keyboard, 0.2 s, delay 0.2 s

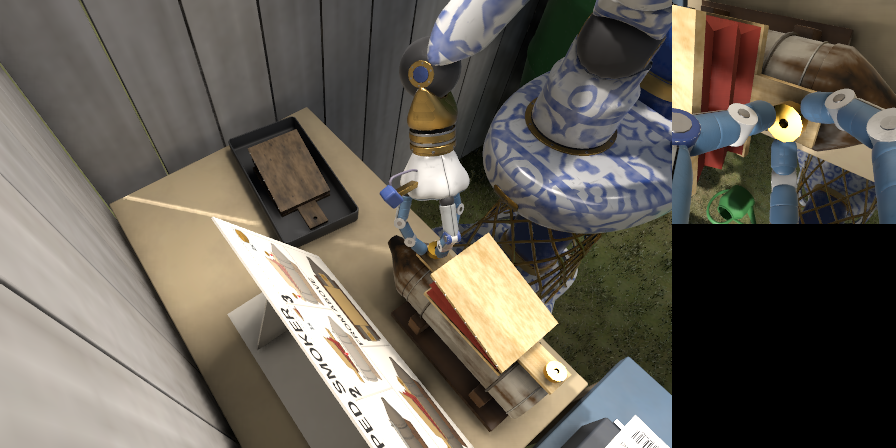R 145 558 330, 13 86 -49, -23 50 83, 22, tips 0 -15 143, 19 10 146, -18 10 146. Base. Camera 719, -1 83 55, 100 1 0

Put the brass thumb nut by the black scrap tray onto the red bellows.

> f1 s2 i1 q21 j1 x1
